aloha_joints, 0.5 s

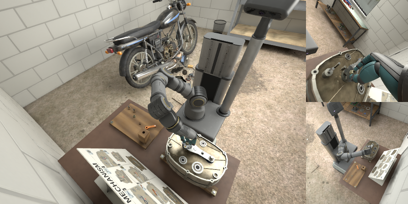R joints -120 -55 -73 87 -18 87 -62, 404 104 136, -1 5 -100, -23 97 6, 5, tips 13 27 105, 13 52 106, 6 36 62. Torso joints 351. Base. Camera 700 189 695, -52 -44 -73, -60 79 -6
[-2.097, -0.958, -1.281, 1.519, -0.315, 1.520, -1.082, 0.06, 0.013, 0.027, 0.105, 0.013, 0.052, 0.106, 0.006, 0.036, 0.062, 0.351, 0.000, 0.000, 0.000]

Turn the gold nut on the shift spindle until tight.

[-1.919, -0.888, -1.227, 1.661, -0.298, 1.327, -0.899, 0.00, 0.014, 0.041, 0.100, 0.015, 0.037, 0.100, 0.006, 0.036, 0.060, 0.351, 0.000, 0.000, 0.000]
